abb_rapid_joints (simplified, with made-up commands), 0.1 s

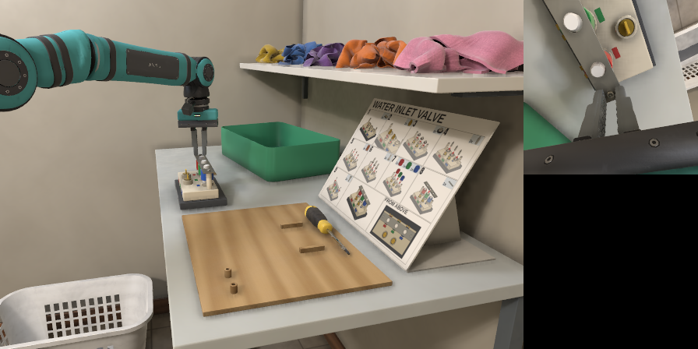R joints -27 26 71 0 83 -32, 823 385 108, 0 0 -100, -86 51 0, 13. Camera 323 -680 376, 54 80 -28, 83 -56 -1
MoveAbsJ [-26.9,25.8,70.8,-0.3,83.0,-32.4], v10, fine, tool0;
g_MoveTo 13.5;

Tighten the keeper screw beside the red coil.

MoveAbsJ [-26.8,25.7,71.0,-0.2,82.9,-66.0], v10, fine, tool0;
